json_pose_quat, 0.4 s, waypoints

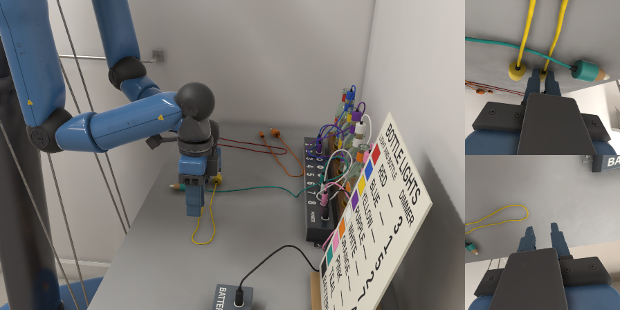R 421 -252 127, 0 -1 -100, 0 -100 1, 30. L 377 76 18, -11 57 -82, -98 -20 0, 13. Base. Camera 586 -1146 675, -9 90 -43, 99 12 3
{"right": {"position": [0.421, -0.252, 0.127], "rotation": [0.003, 1.000, 0.000, 0.002], "gripper": 0.030}, "left": {"position": [0.377, 0.076, 0.018], "rotation": [0.192, -0.738, 0.603, 0.234], "gripper": 0.013}, "base": [0.000, 0.000, 0.000]}

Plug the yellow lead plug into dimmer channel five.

{"right": {"rotation": [0.004, 1.000, 0.000, 0.005]}, "left": {"position": [0.379, 0.076, 0.028], "rotation": [0.184, -0.747, 0.598, 0.224], "gripper": 0.000}}
